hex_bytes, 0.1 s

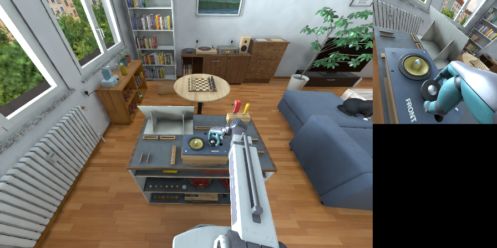R 173 699 578, -11 99 -9, -59 0 81, 28, tips 13 11 123, 15 77 123, 7 32 70, -8 29 64, -17 31 56. Base. Camera 879, 0 69 73, 100 0 0

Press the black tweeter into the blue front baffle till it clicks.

7DF8177FB800800800DB8800800800800800800800800800800800800800800800800800800
